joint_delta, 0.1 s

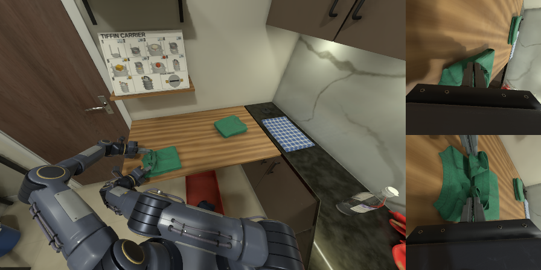R joints -71 98 -23 45 -47 72 53, 480 244 47, 76 -42 -50, 18 -59 78, 3. L joints 42 65 30 60 12 64 -26, 608 271 44, 22 -81 -54, 5 -55 84, 2. Torso joints 548. Base. Head -7 46. Camera 53 -6 723, 69 -9 -72, -12 -99 0

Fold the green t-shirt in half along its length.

R501503500494500503497517 L500501500499500501500518 B500500500
